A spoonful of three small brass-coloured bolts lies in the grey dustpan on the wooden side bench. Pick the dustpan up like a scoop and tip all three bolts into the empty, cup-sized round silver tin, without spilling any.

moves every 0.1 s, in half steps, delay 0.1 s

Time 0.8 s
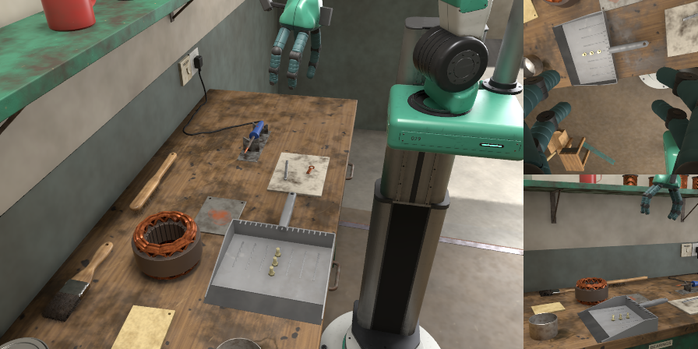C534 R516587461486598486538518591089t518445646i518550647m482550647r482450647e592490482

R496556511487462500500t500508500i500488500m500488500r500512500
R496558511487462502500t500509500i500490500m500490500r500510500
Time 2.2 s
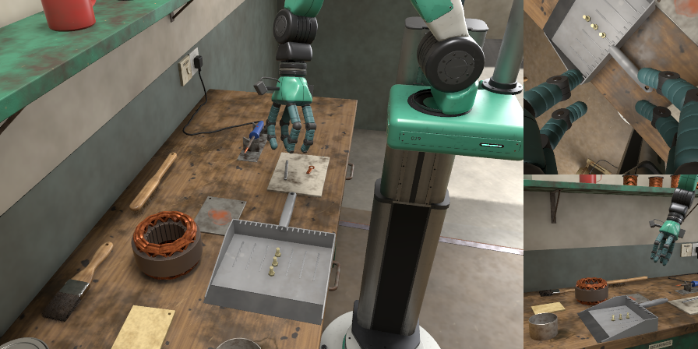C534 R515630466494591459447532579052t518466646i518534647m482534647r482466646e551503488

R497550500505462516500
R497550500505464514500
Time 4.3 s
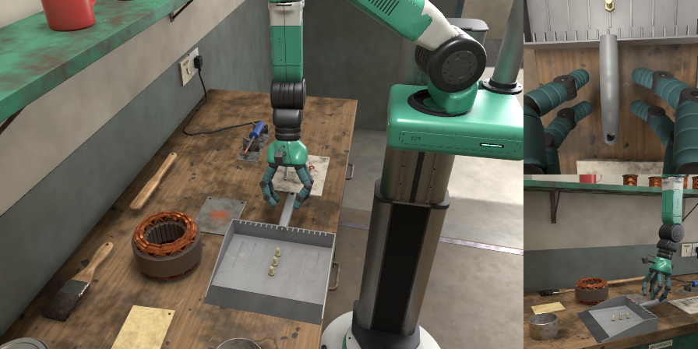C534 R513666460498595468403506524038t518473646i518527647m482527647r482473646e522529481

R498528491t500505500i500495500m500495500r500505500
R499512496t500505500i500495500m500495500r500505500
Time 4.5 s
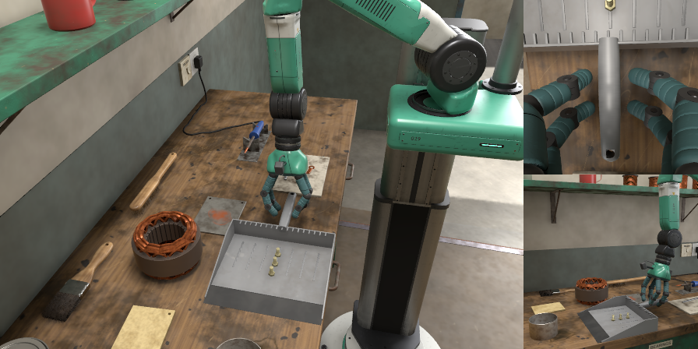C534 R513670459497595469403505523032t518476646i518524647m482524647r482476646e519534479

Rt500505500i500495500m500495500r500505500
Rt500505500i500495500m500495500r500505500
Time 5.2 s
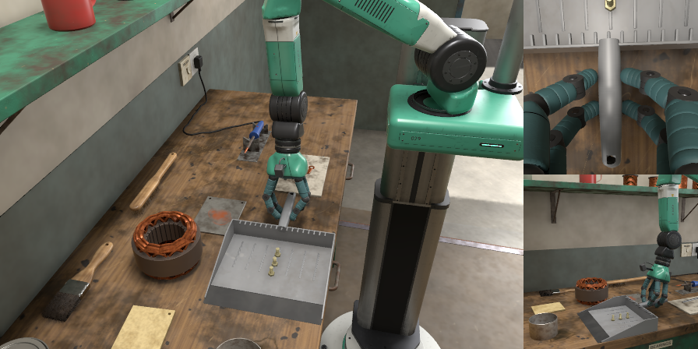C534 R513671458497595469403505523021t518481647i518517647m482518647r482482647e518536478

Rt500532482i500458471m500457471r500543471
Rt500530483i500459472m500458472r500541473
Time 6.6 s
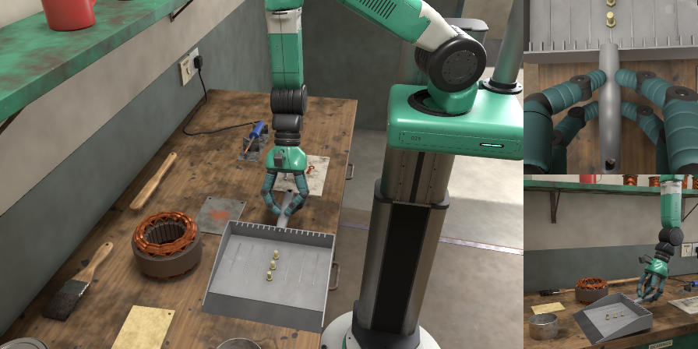C534 R511664450494588454403505523000t518496640i518509644m482513645r482482646e520533480

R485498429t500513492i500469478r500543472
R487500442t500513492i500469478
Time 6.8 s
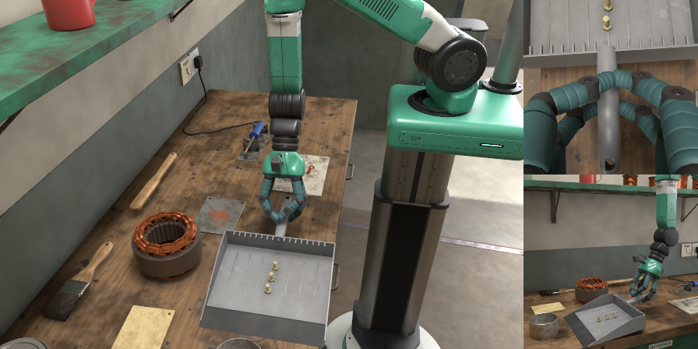C534 R509663442493587452403505522000t519498639i518507643m482513645r482482646e520533473

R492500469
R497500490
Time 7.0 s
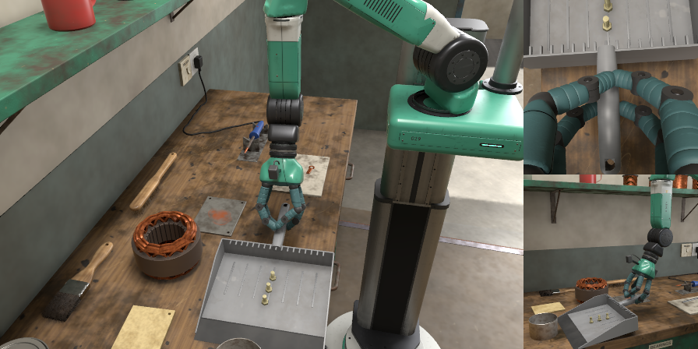C534 R508663436493587452403505522000t518498639i518507643m482513645r482482646e521533468

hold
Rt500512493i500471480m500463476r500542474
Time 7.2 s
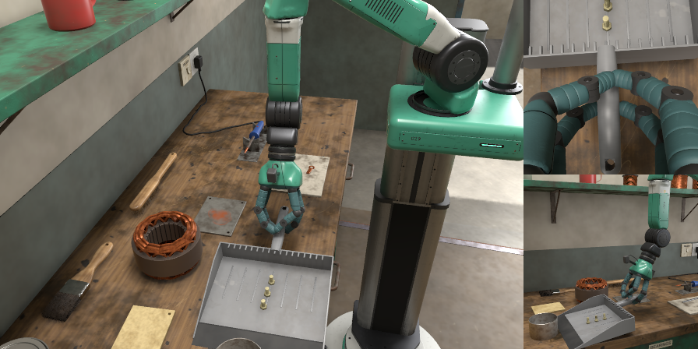C534 R508663434493587452403505522000t518498639i518507643m482513645r482482646e521533467

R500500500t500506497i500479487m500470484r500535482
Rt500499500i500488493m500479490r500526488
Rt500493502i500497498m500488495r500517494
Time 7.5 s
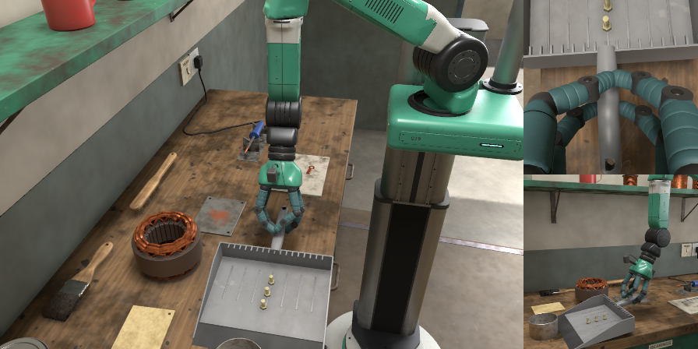C534 R507663434493587451403505522000t518497640i518507643m482513645r482482646e521533467

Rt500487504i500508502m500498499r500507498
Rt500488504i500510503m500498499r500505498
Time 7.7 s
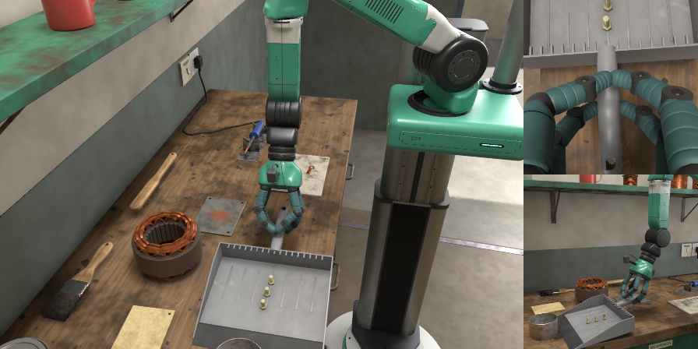C534 R507663434493587451403505522000t518495640i518506643m482514646r482482646e521533467

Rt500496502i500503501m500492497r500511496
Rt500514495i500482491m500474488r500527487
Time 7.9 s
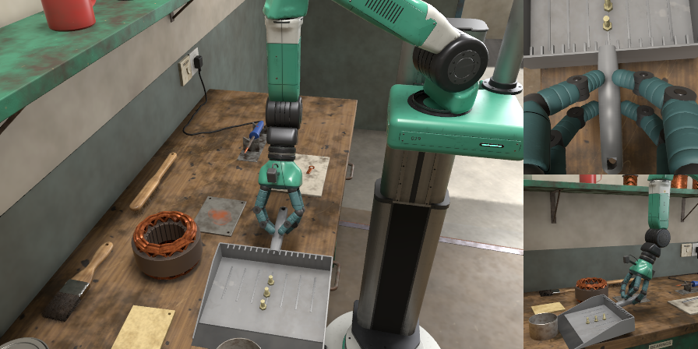C534 R507663434493587451403505522010t519485644i518512644m482516646r482482647e521533467

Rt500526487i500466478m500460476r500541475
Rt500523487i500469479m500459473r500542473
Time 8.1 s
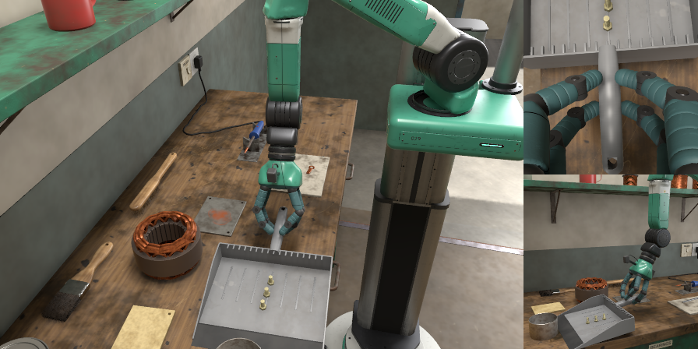C534 R507663434493587451403505522004t519488643i518508643m482516646r482483646e521533467

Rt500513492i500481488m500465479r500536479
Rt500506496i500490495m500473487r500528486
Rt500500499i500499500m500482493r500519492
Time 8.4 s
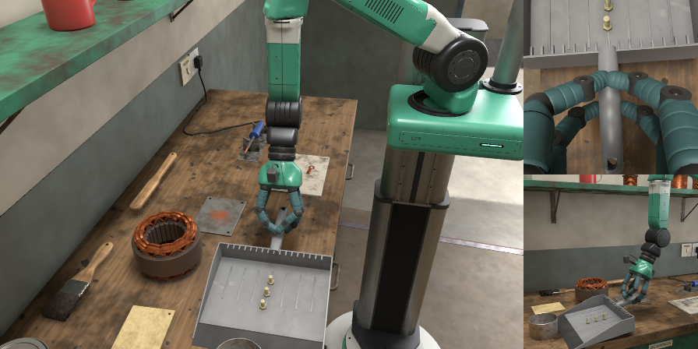C534 R507663434493587451403505522000t519493641i518503640m482515646r482484646e521533467

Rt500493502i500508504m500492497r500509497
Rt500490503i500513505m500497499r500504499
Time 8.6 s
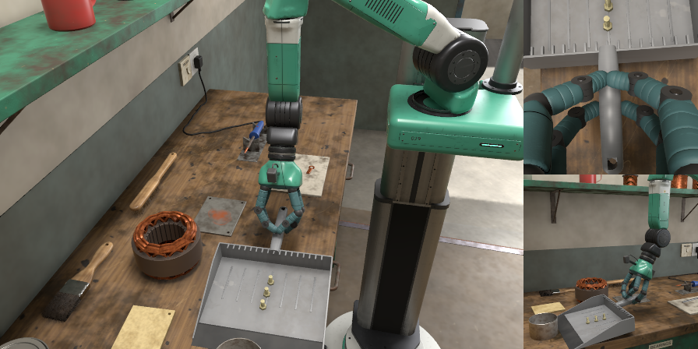C534 R507663434493587451403505522000t518491642i518504641m482516646r482483646e521533467

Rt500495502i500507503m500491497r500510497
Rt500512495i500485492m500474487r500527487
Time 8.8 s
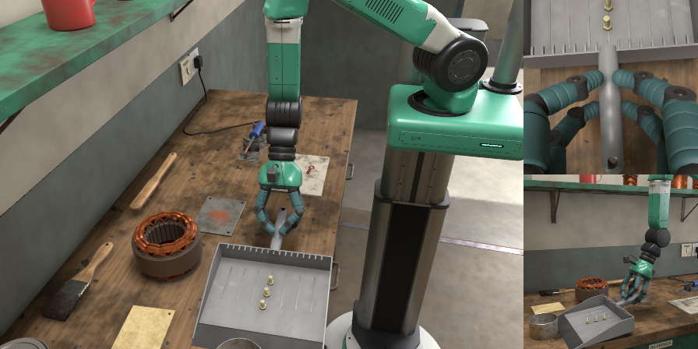C534 R507663434493587451403505522011t519485644i518511644m482517646r482482647e521533467

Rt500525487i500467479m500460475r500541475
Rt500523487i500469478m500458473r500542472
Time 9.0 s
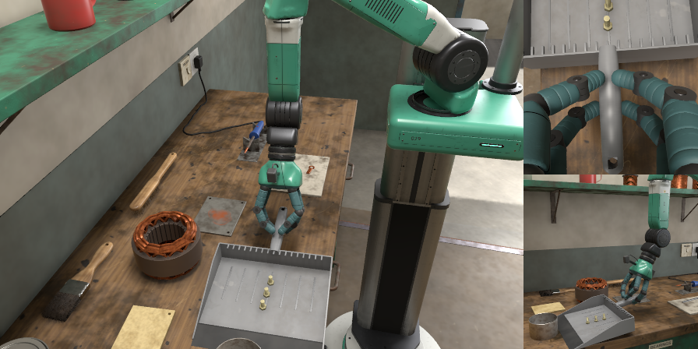C534 R507663434493587451403505522000t518492641i518504641m482516646r482484646e521533467

Rt500516491i500478485m500461475r500539475
Rt500509495i500487492m500469483r500532482
Rt500502499i500495498m500477490r500523489
Rt500496501i500505502m500487495r500514494
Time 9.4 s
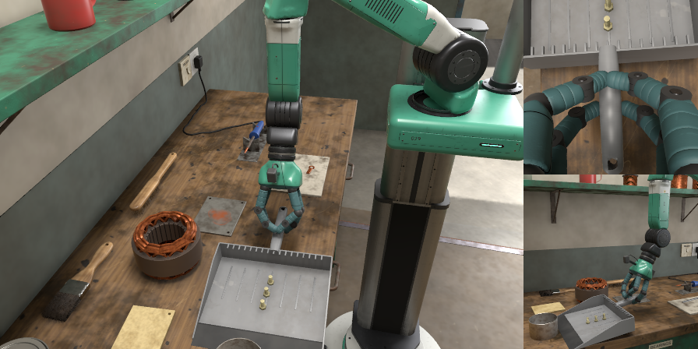C534 R507663434493587451403505522000t518493641i518503640m482515646r482484646e521533467

Rt500489504i500514506m500497499r500504499
Rr500504499
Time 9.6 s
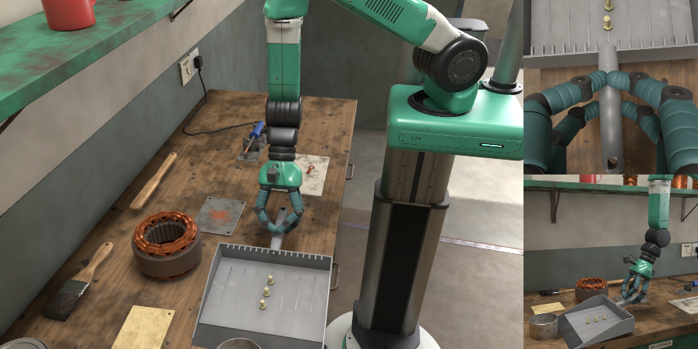C534 R507663434493587451403505522000t518490642i518505641m482516646r482483646e521533467

Rt500501500i500499499m500485494r500515494
Rt500518492i500476487m500469484r500531484
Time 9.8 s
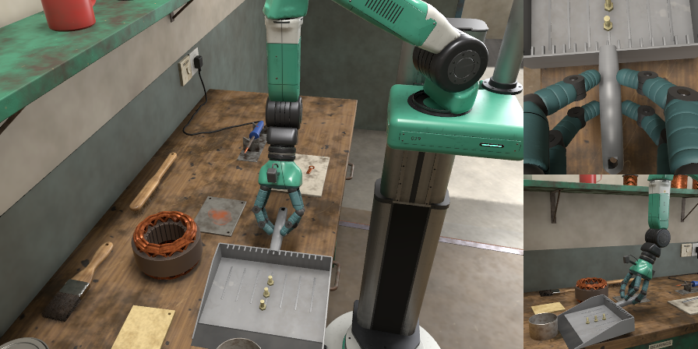C534 R507663434493587451403505522016t519483645i518515645m482517646r482483647e521533467

Rt500528485i500463475m500458473r500543472
Rt500521488i500472481
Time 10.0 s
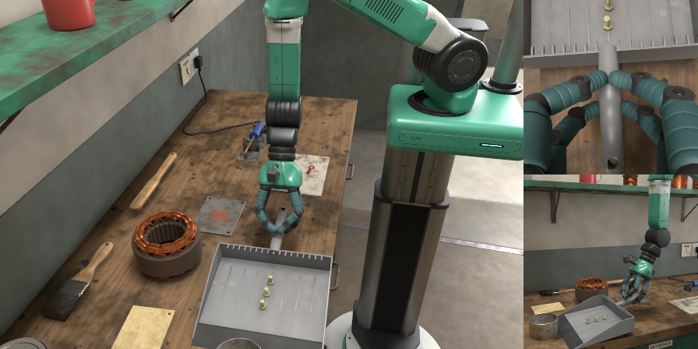C534 R507663434493587451403505522000t518492641i518503640m482515646r482484646e521533467

Rt500514492i500481488m500463478r500537477
Rt500507496i500490495m500471485r500529485
Rt500501499i500498500m500480491r500520491
Rt500494502i500508503m500489496r500511496
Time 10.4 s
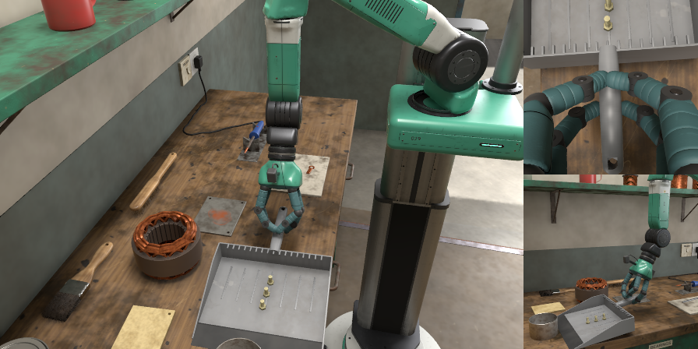C534 R507663434493587451403505522000t519492641i518503640m482516646r482484646e521533467

Rt500489504i500514506m500497499r500503499
Rt500492503i500511504m500495498r500506498
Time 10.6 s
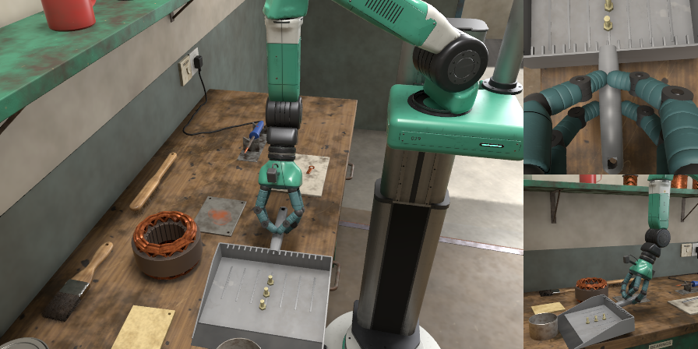C534 R507663434493587451403505522001t518489642i518506641m482516646r482483646e521533467

Rt500509496i500489494m500477489r500524489
Rt500524488i500469481m500462478r500538478
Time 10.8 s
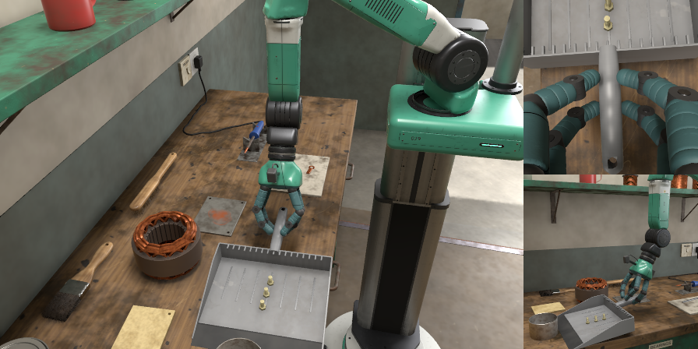C534 R507663434493587451403505522015t519483645i518514644m482517646r482483646e521533467

Rt500526485i500466477m500458473r500542472
Rt500517490i500477485m500460474r500541474
